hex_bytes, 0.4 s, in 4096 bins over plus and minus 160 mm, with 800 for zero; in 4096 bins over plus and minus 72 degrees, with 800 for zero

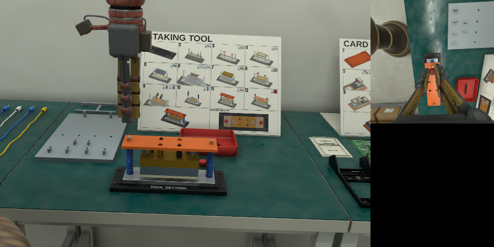R -107 276 709, 0 100 0, 1 0 100, 16. Camera 1246, 2 39 92, 100 -4 0

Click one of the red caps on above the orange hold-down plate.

7EF7FA8EB800800800EE1
